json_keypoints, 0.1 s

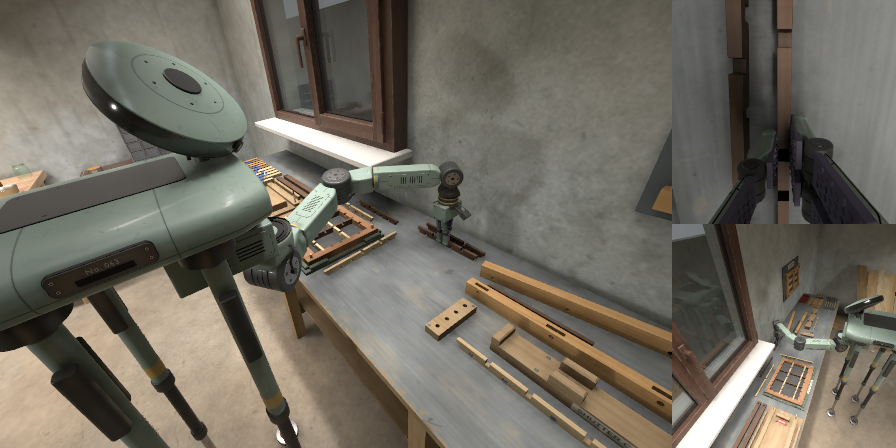R 842 -19 17, 0 0 -100, -100 -1 0, 9. Base. Camera 90 -610 672, 41 75 -52, 84 -53 -12
{"arm": {"points": [842.4, -19.5, 137.2, 856.5, -19.0, 17.1, 827.5, -19.3, 17.2]}, "base": [0.0, 0.0, 0.000]}

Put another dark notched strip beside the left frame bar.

{"arm": {"points": [842.3, -19.5, 143.7, 852.2, -19.0, 23.7, 831.9, -19.2, 23.7]}, "base": [-0.1, 0.0, 0.000]}
